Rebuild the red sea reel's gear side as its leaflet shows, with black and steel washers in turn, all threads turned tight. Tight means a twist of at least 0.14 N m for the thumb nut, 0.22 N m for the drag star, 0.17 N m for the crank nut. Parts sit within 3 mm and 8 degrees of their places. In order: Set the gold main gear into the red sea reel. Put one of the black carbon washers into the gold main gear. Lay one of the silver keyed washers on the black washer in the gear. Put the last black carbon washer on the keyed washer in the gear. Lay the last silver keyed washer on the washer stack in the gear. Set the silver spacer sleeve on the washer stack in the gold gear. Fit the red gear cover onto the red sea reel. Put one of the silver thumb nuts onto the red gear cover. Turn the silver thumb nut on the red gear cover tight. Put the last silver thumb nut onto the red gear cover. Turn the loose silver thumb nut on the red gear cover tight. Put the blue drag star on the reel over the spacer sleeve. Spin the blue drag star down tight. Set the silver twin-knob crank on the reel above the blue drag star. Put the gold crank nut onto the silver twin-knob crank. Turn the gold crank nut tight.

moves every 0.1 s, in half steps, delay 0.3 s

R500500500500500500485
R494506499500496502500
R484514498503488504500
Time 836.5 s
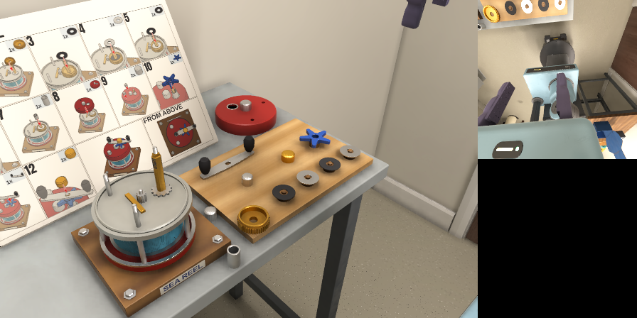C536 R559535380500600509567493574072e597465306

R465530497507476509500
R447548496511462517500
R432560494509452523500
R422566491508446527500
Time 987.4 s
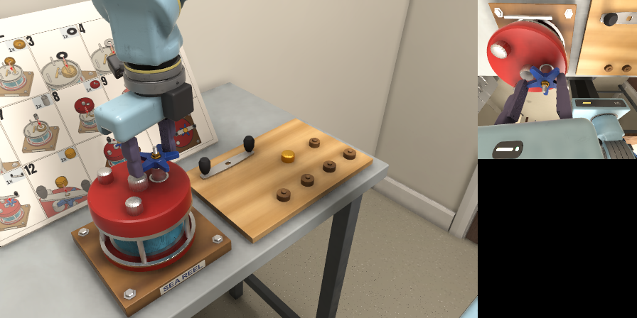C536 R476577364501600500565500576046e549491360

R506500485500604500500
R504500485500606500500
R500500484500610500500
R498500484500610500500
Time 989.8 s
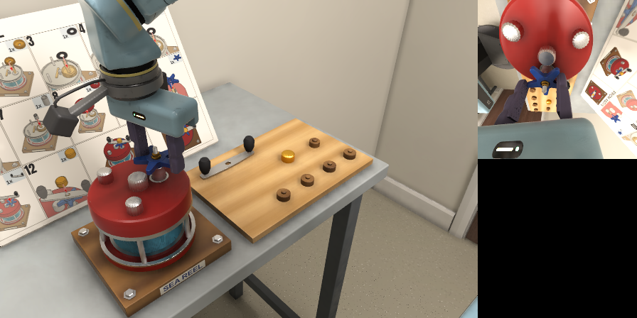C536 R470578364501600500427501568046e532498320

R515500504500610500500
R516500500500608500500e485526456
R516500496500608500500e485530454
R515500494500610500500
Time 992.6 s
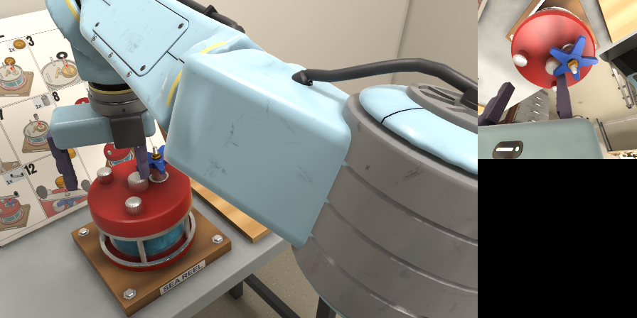C536 R467578355501600501597499523072e518533292

R502500542
R514500538
R525500533
R534500521
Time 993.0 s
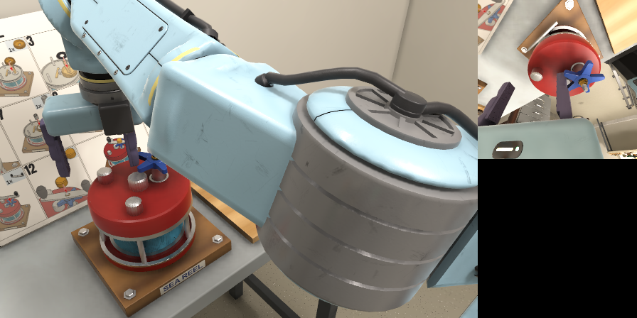C536 R465578364501600500597499523072e515536299

R539500514
R541500502
R539500490
R533500477
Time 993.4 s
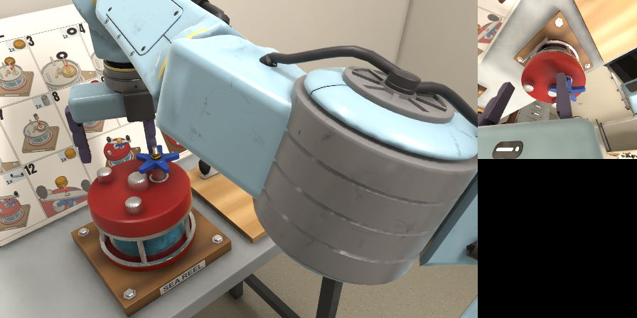C536 R471578369500600500597500523072e516534300

R526500470
R517500463
R506500459
R494500458
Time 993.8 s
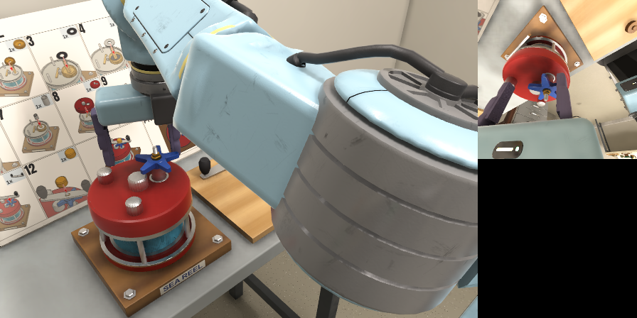C536 R478578365500600501597500523072e518532293

R482500464
R472500472
R464500479
R460500490
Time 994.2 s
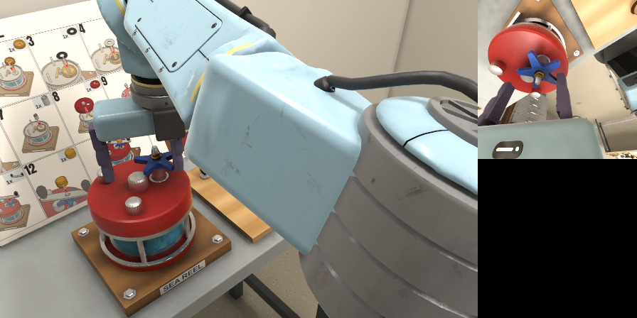C536 R478578356500600501597499523072e521533286

R458500502
R462502516
R469502525
R479500534
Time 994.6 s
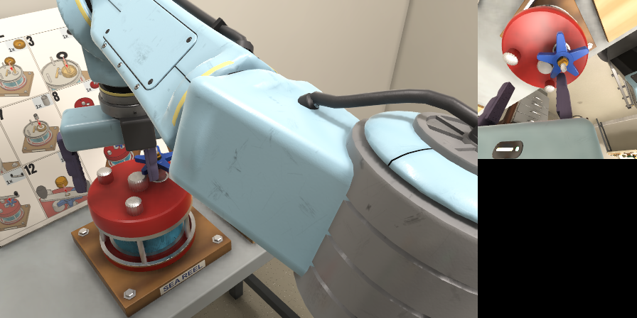C536 R470578354501600501597499523072e519534289

R486500539
R498500541
R510500539
R523500535
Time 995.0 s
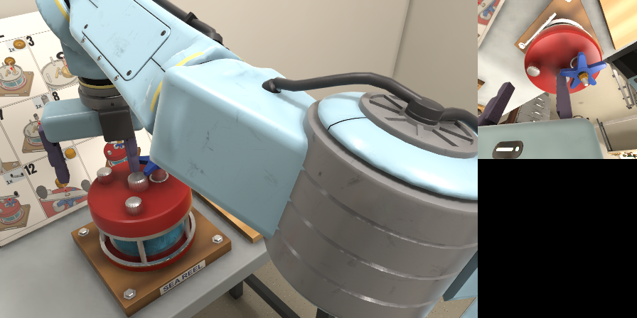C536 R464578361501600500597499523072e516536297

R530500528
R531500516
R529500504
R524500496
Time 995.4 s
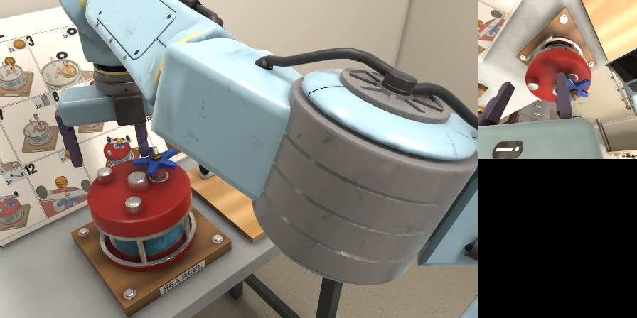C536 R468578368500600500597500523072e515534301

R516498496
R508498497
hold
hold
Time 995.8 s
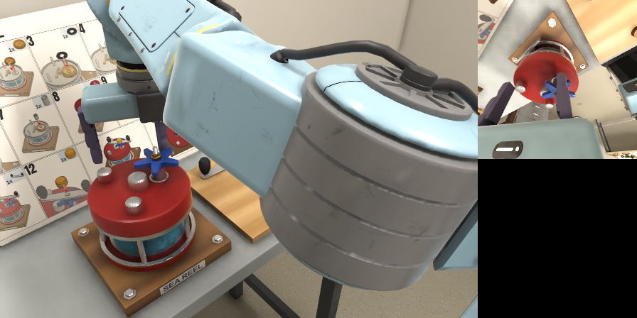C536 R473578368500600500597500523072e516533298

hold
R504500497
R507500495
R511500494
R511500494
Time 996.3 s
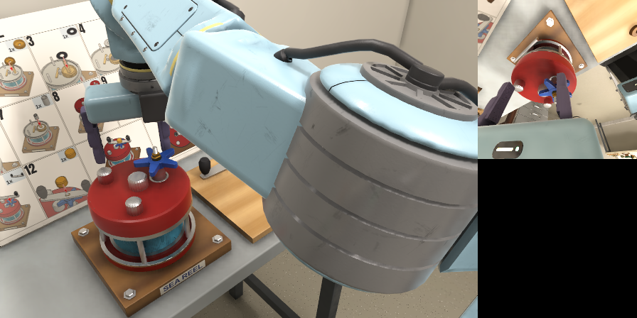C536 R474578368500600501597499523072e517533298

R509500495
R507500493
R507500493
R507500491
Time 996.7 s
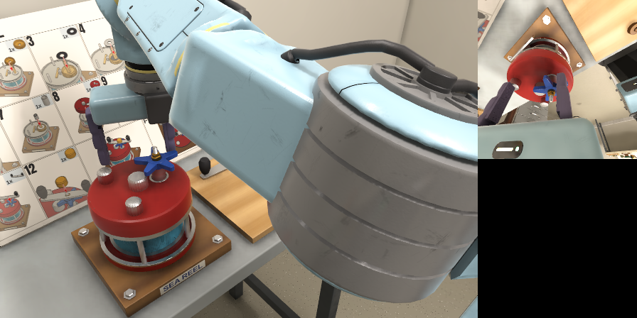C536 R476578367500600501597499523072e517532296

R507500491e502504490
R506500489e502504490
R504500489e502502490
R504500489
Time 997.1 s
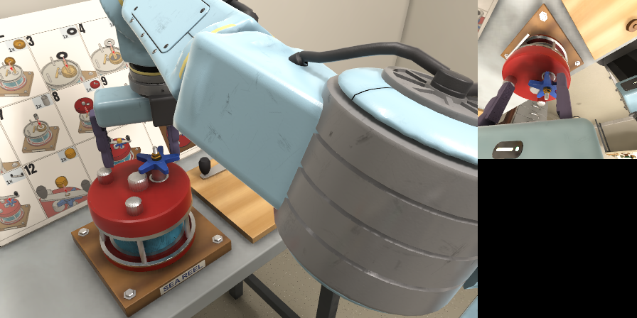C536 R477578365500600501597499523072e518532294

R504500489
R502500490
R500500490
R500500488
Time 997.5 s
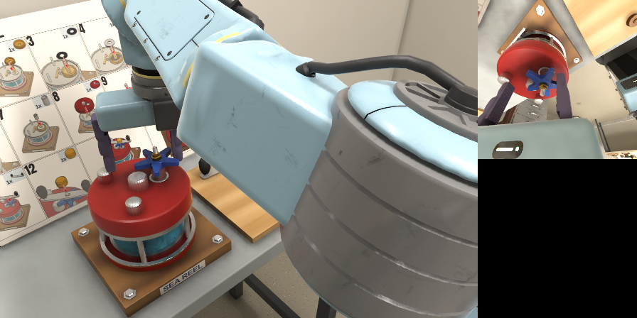C536 R478578363500600501597499523072e519532291

R498500488
R499500490
R497500490
R496500488
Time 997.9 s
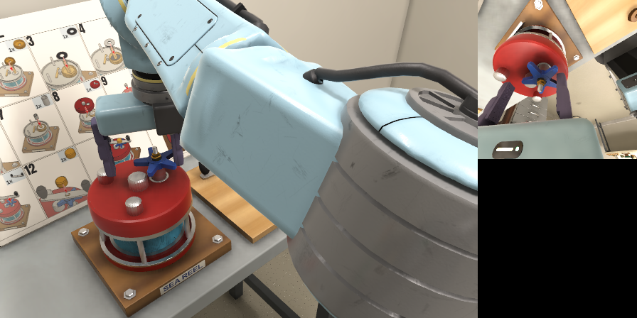C536 R479578361500600501597499523072e519532289

R494500489
R494500489
R495500491
R493500491
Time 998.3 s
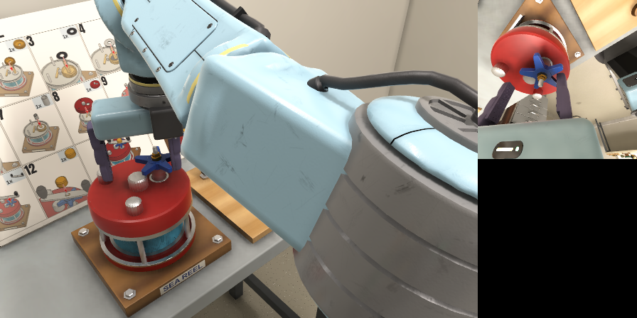C536 R478578358501600501597499523072e520533288

R488500490
R486500486
R500500498
hold
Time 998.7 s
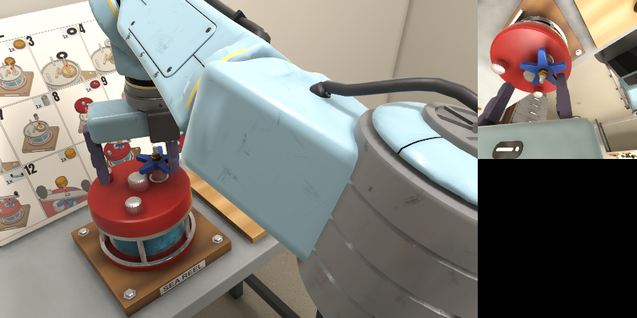C536 R478578358501600501597499523072e520533287

R500500498
hold
hold
hold
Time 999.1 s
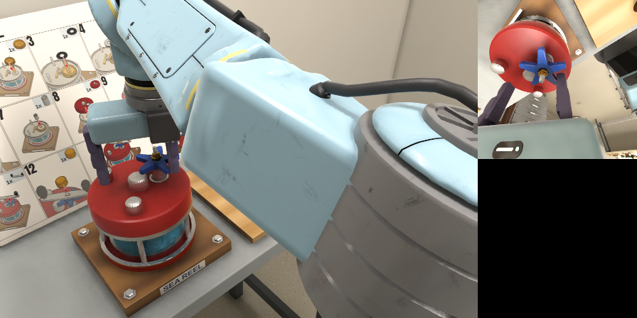C536 R478578357501600501597499523072e520533287

R502492498
R502484502
R503466504
R503454508500498500500
R507460521510492502500
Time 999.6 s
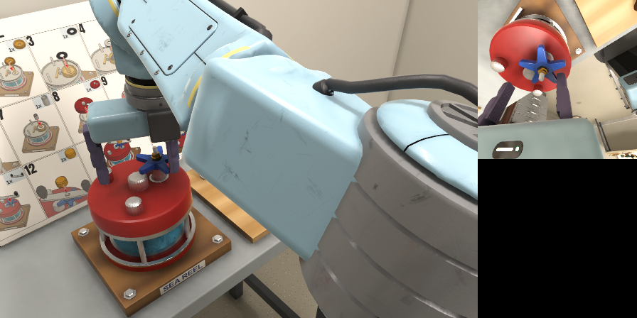C536 R478576357501600501597499523072e521531287

R510478543521486507460
R515498562530480510500
R520508578538474512500
R520514578541472516500
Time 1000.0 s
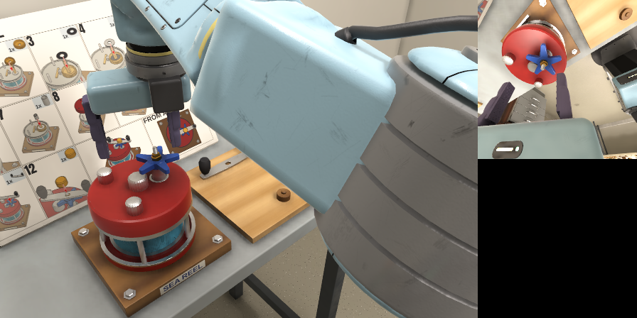C536 R479569362498600508596500529071e522528288

R517518574539472518500
R515522571537472521500
R513524563538472523500
R510528555536472525500e489556494
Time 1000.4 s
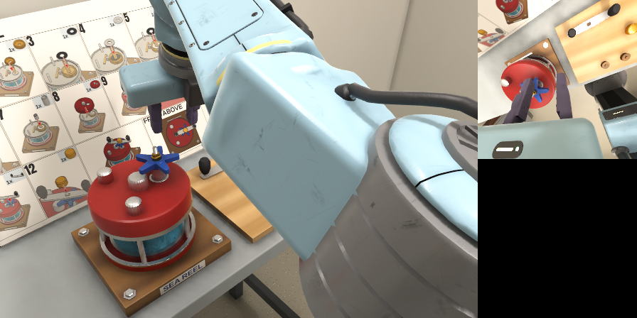C536 R483571378483593533588499547032e520536285

R507534545534472525500e486564502
R506544538532472526500e486574502
R502548526528474526500e487582508
R500552516521480521500e490588503
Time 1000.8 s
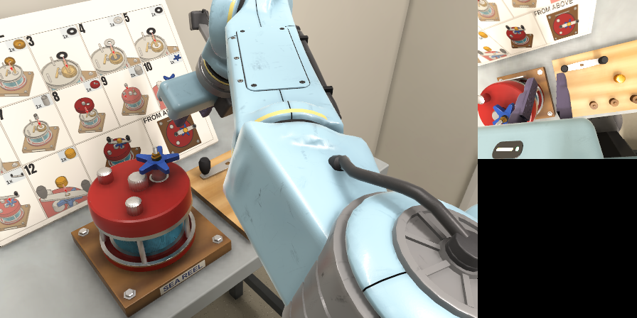C536 R486578391459576550576499565032e517548284

R499554506514488514500
R498546500505494507500
R498536500
R500518500
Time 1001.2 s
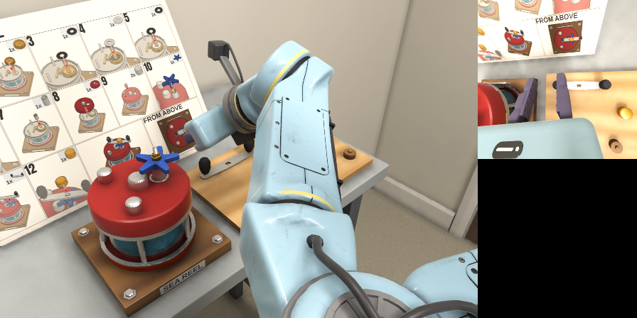C536 R486588395441560554567498575032e516565285

hold
hold
hold
R498510502
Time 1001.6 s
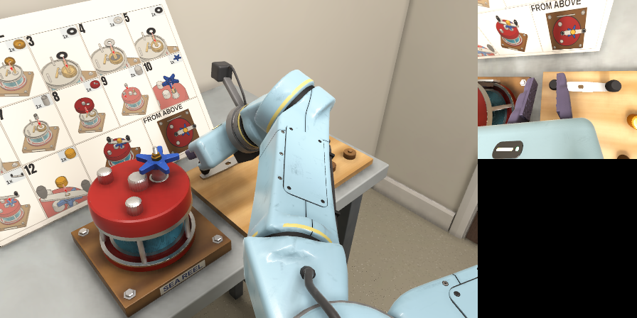C536 R486593395440559554566498575032e516570285

R498522502
R498530502
R500532500e504538497
R500526498e504532499
R498516498e503520495
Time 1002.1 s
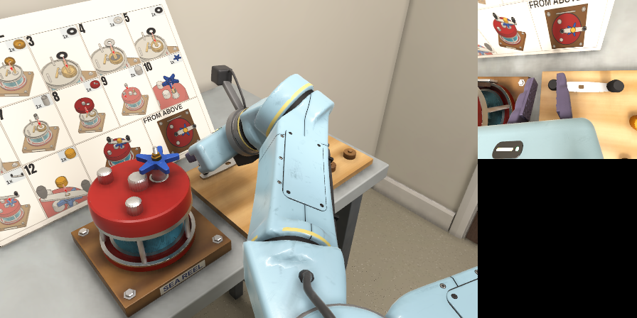C536 R486596395440559554566498575032e516573286

Re502508498
R500502500
hold
R500500500500500500468
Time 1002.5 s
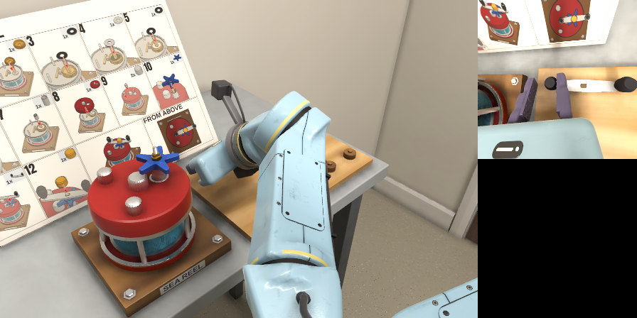C536 R486601395440559554566498575032e516578285

hold
R500500498
hold
hold
